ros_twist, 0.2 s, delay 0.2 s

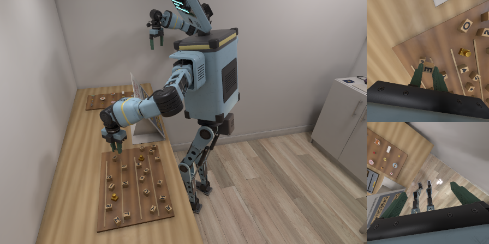R 480 -185 357, 0 0 -100, 0 -100 0, 110. L 185 617 80, -1 0 -100, -99 -11 1, 24. Base. Camera -521 1237 849, 39 -73 -56, -87 -49 2

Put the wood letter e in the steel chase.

right_twist: {linear: {x: 0.000, y: 0.000, z: 0.000}, angular: {x: 0.00, y: 0.00, z: 0.00}}
right_gripper: {position: 0.110}
left_twist: {linear: {x: 0.220, y: -0.185, z: -0.001}, angular: {x: -0.02, y: -0.02, z: 0.42}}
left_gripper: {position: 0.018}
cmd_vel: {linear: {x: 0.000, y: 0.000}, angular: {z: 0.00}}
